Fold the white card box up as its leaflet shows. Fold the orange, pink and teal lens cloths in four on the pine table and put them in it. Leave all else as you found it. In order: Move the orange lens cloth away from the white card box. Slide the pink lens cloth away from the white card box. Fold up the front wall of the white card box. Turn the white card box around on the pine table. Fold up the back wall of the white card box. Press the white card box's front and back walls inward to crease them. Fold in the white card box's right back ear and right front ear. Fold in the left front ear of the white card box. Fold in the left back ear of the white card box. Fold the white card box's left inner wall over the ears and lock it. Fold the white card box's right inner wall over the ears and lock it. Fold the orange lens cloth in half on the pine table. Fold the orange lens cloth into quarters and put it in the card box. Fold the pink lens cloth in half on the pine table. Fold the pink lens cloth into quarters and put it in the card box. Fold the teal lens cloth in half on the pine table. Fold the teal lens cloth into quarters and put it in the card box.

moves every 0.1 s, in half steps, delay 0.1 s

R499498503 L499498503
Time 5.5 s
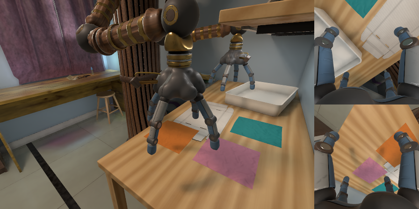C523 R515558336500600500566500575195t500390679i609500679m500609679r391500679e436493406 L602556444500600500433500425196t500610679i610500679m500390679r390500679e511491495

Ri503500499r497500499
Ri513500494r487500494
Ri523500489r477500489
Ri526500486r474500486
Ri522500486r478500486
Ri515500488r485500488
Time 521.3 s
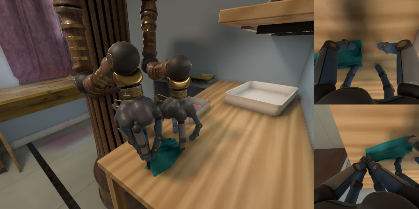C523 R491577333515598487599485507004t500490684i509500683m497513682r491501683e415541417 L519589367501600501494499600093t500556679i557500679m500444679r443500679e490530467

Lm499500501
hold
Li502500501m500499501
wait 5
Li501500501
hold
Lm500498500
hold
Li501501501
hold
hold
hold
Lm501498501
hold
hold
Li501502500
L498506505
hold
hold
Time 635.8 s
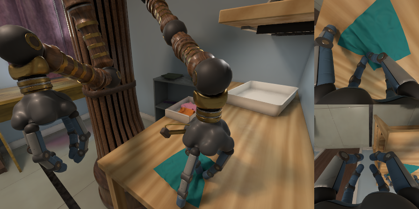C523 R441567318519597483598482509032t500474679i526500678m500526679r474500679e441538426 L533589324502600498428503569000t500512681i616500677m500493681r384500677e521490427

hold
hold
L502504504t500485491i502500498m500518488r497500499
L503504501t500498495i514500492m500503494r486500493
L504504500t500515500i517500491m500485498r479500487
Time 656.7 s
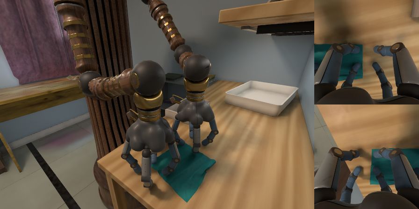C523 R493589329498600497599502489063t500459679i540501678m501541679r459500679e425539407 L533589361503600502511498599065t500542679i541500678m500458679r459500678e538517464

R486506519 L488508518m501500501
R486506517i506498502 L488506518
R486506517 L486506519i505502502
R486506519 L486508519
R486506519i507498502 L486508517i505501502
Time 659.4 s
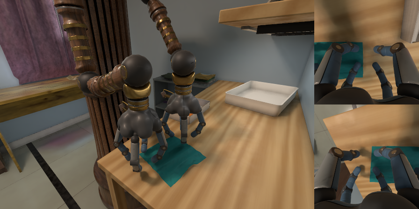C523 R486586338497600497599503489063t500459679i542500680m500541679r459500679e420541415 L525586370503600503511497599064t500542679i543500680m500459679r459500678e534523472

R512490486 L512490486
R513492486 L513492486500498500500
R513496486500498500500 L513496486
R512498486 L513498486500500500500
R511500484500500500500 L512502486
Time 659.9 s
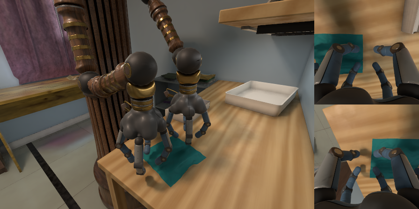C523 R489584334497600498599503490063t500459679i541500679m500541679r459500679e423540410 L529584366503600503510496599064t500542679i542500679m500459679r459500678e536520467

R511502484 L512502486
R510506487 L510504489
R508506492 L508504492
R505506496 L506508498
R504508498 L504510498
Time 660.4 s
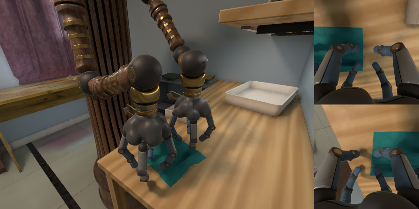C523 R492586330496600498599503490063t500459679i541500679m500541679r459500679e425539407 L532586362503600503511496599064t500542679i542500679m500459679r459500678e537518464

R503510501 L501510502
R501510502 L501510502
R499506503 L499508503
R499502503 L499502503
hold
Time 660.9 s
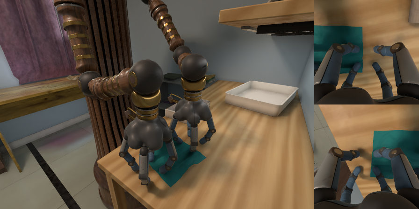C523 R492589330497600498599503490063t500459679i541500679m500541679r459500679e425539407 L532589362503600503511497599064t500542679i542500679m500459679r459500678e537518464

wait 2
R499500503 L501500502
R499504503 L501504502
R499506503 L499506503
R499506503 L500508504
hold
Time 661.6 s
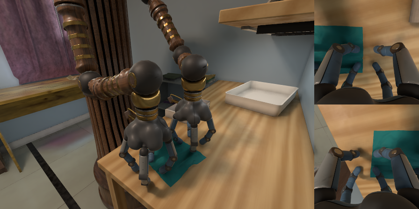C523 R492589330497600498599503490062t500459679i541500678m500541679r459500679e425539407 L532589362503600503511497599063t500542679i541500679m500459679r459500678e536518464

hold
R498506501
hold
Ri501501501
Li501499500
hold
Lm500499501
Rt500502500i500501501r502500500 Lm500500501
R499506503t500506500i496501501m500496501r506500500 L499506503t500496501i497500501m500504501r504500501
R500506504 L496504502t500496500
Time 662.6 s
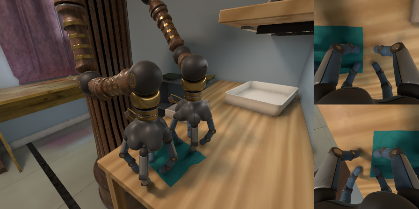C523 R492589330497600498599502490061t500460679i541499679m500541678r460500679e425539407 L532589362503600502511498599063t500542679i541500678m500459678r459500678e537518464

R502506506t500506500i495501500m500496500r506500500 Lt500495500i496500500m500504500r505500500
R502506506t500506500i495501500m500495500r506500500 L496506502t500494500i496499500m500505500r506500500
Rt500505500i495501500m500495500r506500500 L496506502t500495500i496499500m500505500r506500500
R501504506t500506500r506500500 L496504502t500495500i496499501r505500500
R501504506t500505500i496500501m500496501r506500500 L496504502t500495500i497499501m500504501r506500500
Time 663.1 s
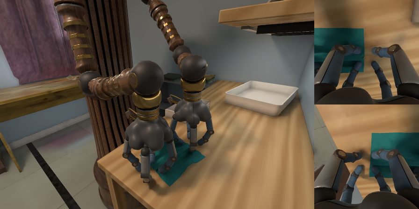C523 R493589330497600498599502490044t500470679i533500678m500534678r469500679e425539407 L531589361503600502511497599047t500533679i535500678m500467678r467500679e536518463

R502504506t500505500i496500501m501496501r506500500 Lt500495500i496500501m500504501r506500500
R502504506t500506500i496500501m501496501r506500500 L496504502t500495500i496500501m500504501r506500500
R501504506t500506500i495501500m501495500r506500499 Lt500495500i496500500m500505500r506500499
R501504506t500506500i495501500m501495500r507500499 L496506502t500495500i495499500m501505500r506500499
R502504506t500506499i495500500m500495500r506500499 L496506502t500495500i495499500m500505500r506500500
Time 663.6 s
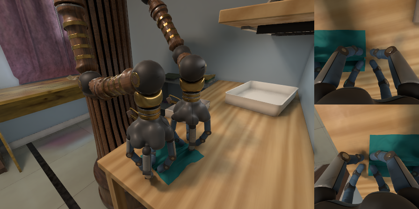C523 R494589331497600498599503489029t500479679i526500679m500527679r478500679e425539407 L530589360503600502511497599033t500525679i528501679m500473679r475500679e536518463

R502504506t500506500i496500500m500496500r505500500 L496504502t500495500m500504500r505500500
R502504506t500505500i496500500m500496500r505500500 L498504501t500495500i496500501m500504501r505500500
R502504506t500505500i496500500m500496500r505500500 L498504501t500495500i496500501m500504501r506500500
R502504506t500505500i496500501m500496501r505500500 L496504502t500495500i496500501m500504501r505500500
Rt500505500i496500501m500496501r505500500 L496504502t500495500i495500500m500505500r506500500
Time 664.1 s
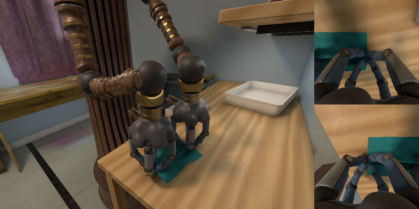C523 R495589332497600498599503490014t500487679i519500678m500520678r485500679e426539407 L529589360503600502511497599018t500518679i521500679m500480679r483500679e535517462

R501504506t500505500i496500501m500496501r505500500 Lt500495500i495500500m501505500r506500500
R501504506t500506499i495500500m500495500r506500499 L498504501t500494500i495500500m501505500r506500500
R502506506t500507499i495500500m500495500r507499499 L498504501t500494499i495500500m500505500r506500499
R502506506t500508500i494500500m500494500r509499501 L496506502t500494499i495500500m500505500r508500500
R503506507i494500499m500494499r509499500 L496508500t500494499i494500500m500506500r508500501
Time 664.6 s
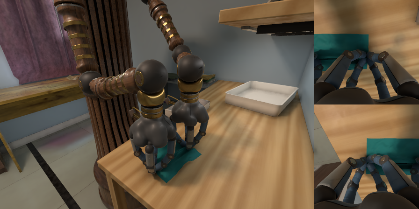C523 R496589332497600497599503489004t500491681i514500680m500515680r489501681e426539407 L528589359503600503511497599006t500512680i515500679m500487679r488500680e535517461

Ri492500499m500493499r509499498 Lt500498498i493499499m500507499r503500498
Ri490500500m500492499r509500496 L496510502i492499498m500509500
R501508502i489500499m500491500 Li489499500m500510499
Ri492500498m499489499 L499508503t500494497i491498497m501508497r509499496
R499508503t500513494i490500495m499489495r512500495 Lt500489495i487497491m501512491r517499493
